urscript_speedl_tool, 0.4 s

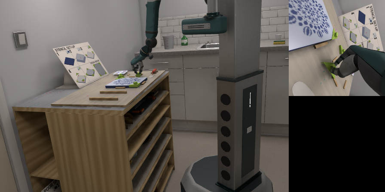R -74 333 1736, 4 94 35, -100 2 5, 2, tips 15 33 124, 16 56 126, 6 44 67. Base. Camera 1227, -3 28 96, 100 9 0

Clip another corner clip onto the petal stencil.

speedl(in_tool([0.055, -0.019, -0.039, -0.04, 0.00, -0.09]), a=5)
rq_move(255)
set_thumb([0.001, -0.010, 0.003])
set_index([-0.001, 0.010, 0.005])
set_middle([0.000, 0.000, -0.003])
set_base([0.000, 0.000, 0.000])
